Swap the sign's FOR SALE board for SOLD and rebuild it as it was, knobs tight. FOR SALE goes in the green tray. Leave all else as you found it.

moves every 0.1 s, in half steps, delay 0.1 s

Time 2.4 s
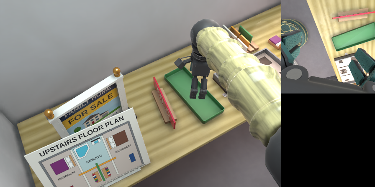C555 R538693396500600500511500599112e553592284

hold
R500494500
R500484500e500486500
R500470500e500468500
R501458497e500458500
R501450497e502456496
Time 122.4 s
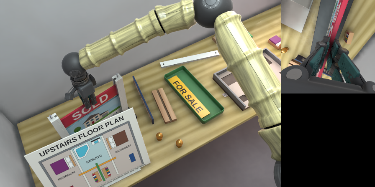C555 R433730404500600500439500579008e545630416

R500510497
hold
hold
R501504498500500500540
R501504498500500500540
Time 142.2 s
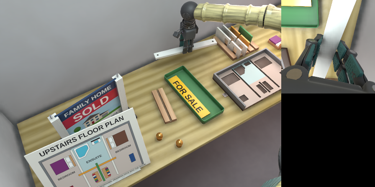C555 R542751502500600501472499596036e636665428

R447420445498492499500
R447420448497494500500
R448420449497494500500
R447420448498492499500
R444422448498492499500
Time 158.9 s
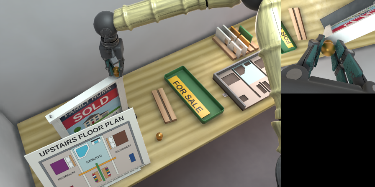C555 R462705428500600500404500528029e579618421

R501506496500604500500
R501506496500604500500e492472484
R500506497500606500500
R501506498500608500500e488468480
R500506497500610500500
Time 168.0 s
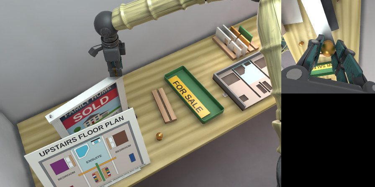C555 R462705428500600500517500599029e573603411

R502502497500608500500e474458465
R502502497501608498500
R501502496500610497500e466456456
R501502496500608497500
R501502496500606497500e460458451
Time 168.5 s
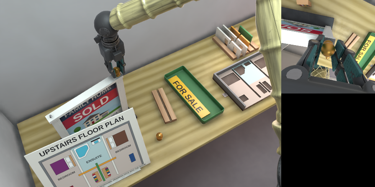C555 R462705428499600500594501535029e565591400

R501502496501608498500
R501502496501608498500e452462442
R501502496500608497500
R500502497500608497500e446468437
R500502497500608497500
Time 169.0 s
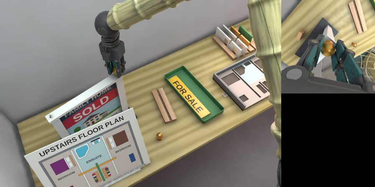C555 R462705428499600500578501437029e553581384

R500502497500608497500e440478434
R500502497500608497500
R500502497498600496500e440490440
R498502499498578496500
R498502499500552497500e458498459
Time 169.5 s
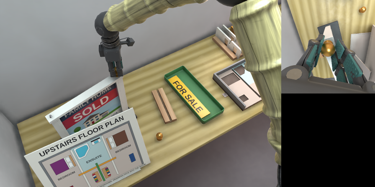C555 R462705427499600500490500400029e539576367

R500502500500524500500
hold
hold
R500502500500498500512
hold
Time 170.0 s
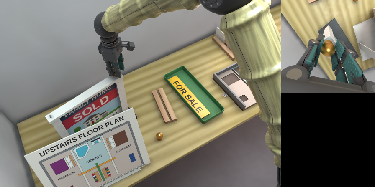C555 R462705427500600500474500404029e536576365

hold
hold
R500498497500482500500
R500498497500440500500
R500500500500406500500
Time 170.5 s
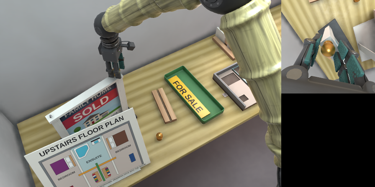C555 R462706427500600500486500401041e539576368

R502500501500394500500e556514565
R500500500500392500500
R500498497500392500500e556524567
R500498497500394500500
R500500500500392500500
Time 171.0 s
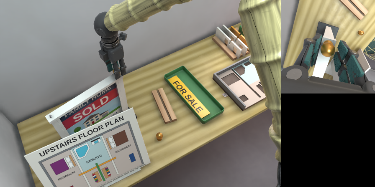C555 R462706427500600501577501436041e554582385

R500500500498392499500e549538564
R498500499498392499500
R500500500499392502500
R500498497499392502500e542544553
R500498497500392500500
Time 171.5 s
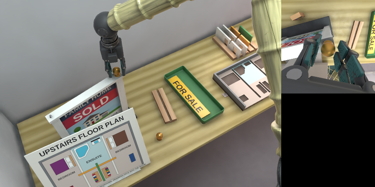C555 R462706427500600500594500534041e566592401

R500500500500392500500e532546546
R500500497500392500500
R500500497500392500500e527544539
R500498497500392500500
R500500500500394500500e521542532
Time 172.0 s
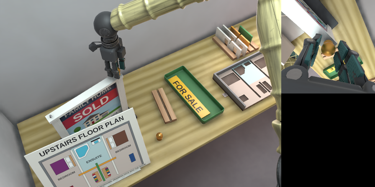C555 R462706427500600500519500598041e574604412

R500500500500392500500
R500500497500390500500e517540526
R500498497500392500500
R501500498498396499500
R498498499500398500500e511534519
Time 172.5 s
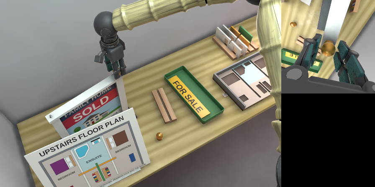C555 R463706427500600500426500567041e577614418

R498498499500396500500
R501498498500396500500
R501500498500396500500e510528516
R500500497500398500500
R500498497500398500500e506526512
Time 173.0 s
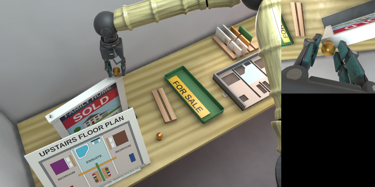C555 R463705427500600500403500474041e580622423

R498498499500398500500
R500500500500396500500
R501500498500398500500e504524511
R500498497500414500500
R501500498500434500500
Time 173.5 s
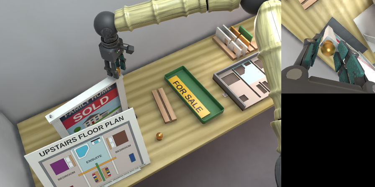C555 R463705427500600500466500406041e581628425

R500500497500464500500
R500498497500488500500
hold
hold
R498500499500500500460
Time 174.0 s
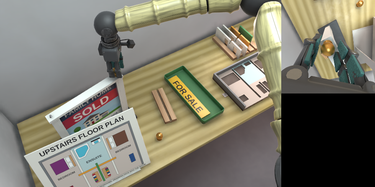C555 R463705427500600500489500401041e582628426

hold
hold
hold
R501498498500504500500
R500498497500536500500e500498500
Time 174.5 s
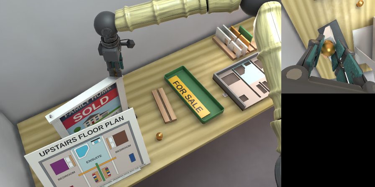C555 R463706427500600500489500401029e581628426

R500498497500576500500
R500498497500598500500
R500498497500602500500e496482492
R500498497500602500500
R501498498500604500500
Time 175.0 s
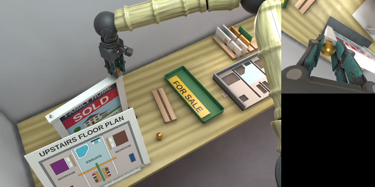C555 R462706427500600500422500437029e580624424

R500498497500604500500e496478489
R500498497500604500500
R500498497500604500500
R501498498500602500500e493474487
R501498498500602500500
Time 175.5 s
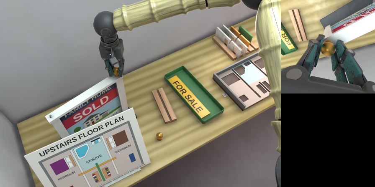C555 R462706427500600500405500531029e578616420

R501498498500604500500e492472484
R500498497500604500500
R500500497500606500500e489466479
R500500497500608500500
R501500498500608500500e484464475
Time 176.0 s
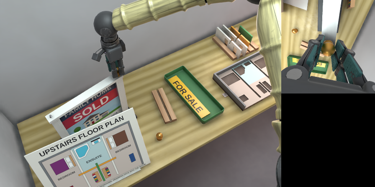C555 R462706427500600500475500597029e575607414

R501500498500608500500
R502500497500606497500e478460467
R501500496500608497500
R501500496498608499500e471458462
R501500496500608500500
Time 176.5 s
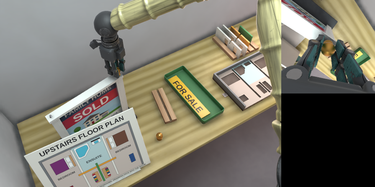C555 R462706428499600500570501571029e569596405

R501500496501610498500e465458454
R501500496500610497500
R501500496500606497500
R501500496500606497500e453462443
R501500496500610497500
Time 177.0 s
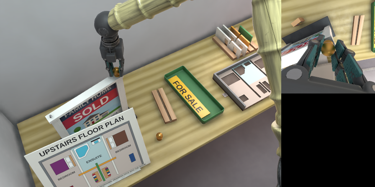C555 R462706428499600500597501476029e559585391

R500500497500608497500e446468437
R500500497500608497500e443472437
R500500497501608496500e440476434
R500500497501608496500
R500500497500602497500e441488436
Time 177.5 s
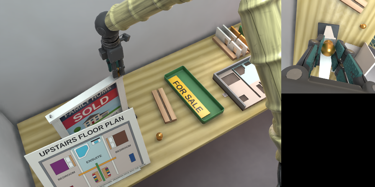C555 R462706427499600500529501404029e544577373

R500500497500582497500
R501500498500556497500e456496455
R501500498500530500500
R501500498500514500500
hold
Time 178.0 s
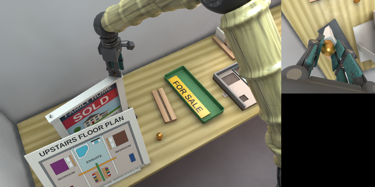C555 R462705427500600500477500403029e536576365

hold
R501500498500504500529
hold
hold
hold
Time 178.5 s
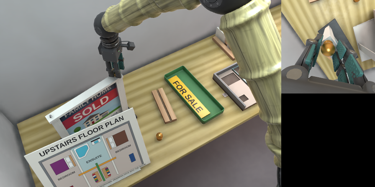C555 R462706427500600500475500403056e536576365

R498492499
R498468499
R502446497500496500500
R510434490500478500500
R522440479500460500500
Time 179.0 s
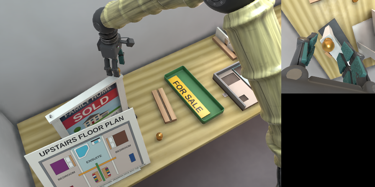C555 R463698427500600500478500402058e541572362

R545466459500448500500e572466499
R564492441498442499500e584466503
R576504433498436499500e590468505
R577514428500434500500e591474511
R576532430500432500500e582486519
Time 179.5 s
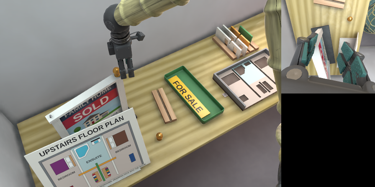C555 R478692413500600501532501405058e564563363

R571548436498430499500e569498529
R562564444498430499500e551512538
R553576453498432499500e532520546
R546584455498434499500e514528550
R539590460498436499500e499532553
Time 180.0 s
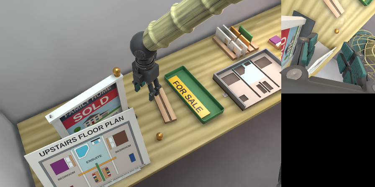C555 R496709398500600500583501445058e576566373

R536596467500434500500e485540554
R528600474500434500500e472544555
R522604479500434500500
R514602486500434500500
R507604491500434500500e441564553
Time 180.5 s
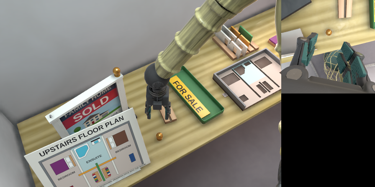C555 R504737390500600500600500506058e565579387

R502604497499438502500e438568550
R503602500499440502500e431568539
R500592500500444500500e432562528
R500570497500458500500e444548517
R501544498500472500500e461532507
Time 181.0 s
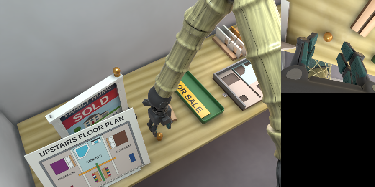C555 R504765390500600500581500559058e548596397

R500518500e482512501
R501504498502498501500e496502499
Re500498497
hold
hold
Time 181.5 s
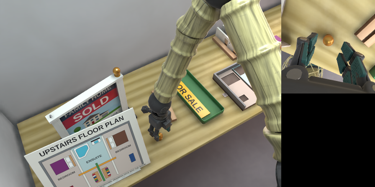C555 R504769389500600500575500566058e546598397

hold
R499500502
hold
hold
R500514500500500500486
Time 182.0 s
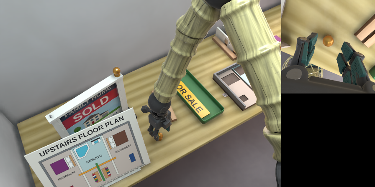C555 R504769390500600500575500566058e546598397

R499530502
R497540500
R497540500
R500536500
R500530500500500500500
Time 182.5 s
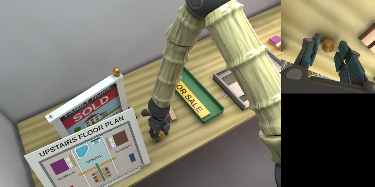C555 R504779390500600500575500566044e534604395

R498518499
R500506500
hold
hold
R498498499500500500460
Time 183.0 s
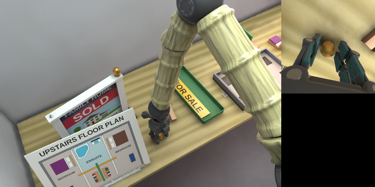C555 R504781390500600500575500566044e531606394

R498500499500500500460
R500500500500500500462
hold
R500496500
R500478500
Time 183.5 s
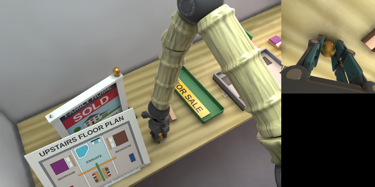C555 R504781390500600500575500566029e531606395

R501456498e556472516
R501432498e585460521
R498412499e600452518
R498398499e613448512
R501394498e613450505
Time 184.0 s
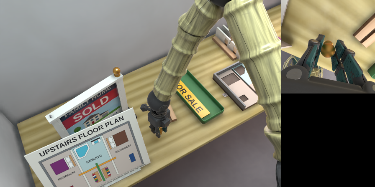C555 R504761390500600500575500566029e554594398

R498392499e611454498
R498390499e606458492
R497390500500496500500e600464490
R493390499500490500500e593472489
R486392499501478498500e582482493
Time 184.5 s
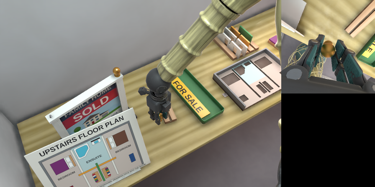C555 R503730390499600500573501569029e583583396

R477394497501466498500e571494500
R464396497500450500500e559506509
R457400497500434500500e542518518
R447410496498418499500e519528528
R435422495500406500500e495534532
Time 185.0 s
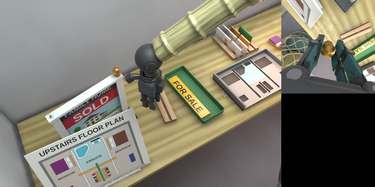C555 R494702389500600500527500596029e597585399

R428438494500402500500e474534530
R422450492500402500500e456532527
R416464490500402500500e440532524
R411476491500402500500e430532521
R406488490499402502500e421532516
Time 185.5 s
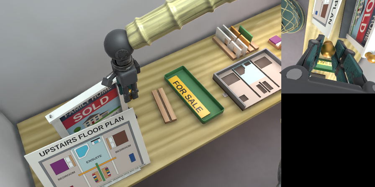C555 R472690387501600500438501578029e584594406

R402496489500402503500e416534513
R399500489500402503500e411536509
R399502489499400502500e409538505
R400504488499402502500e410540501
R400504488500402503500e411540496
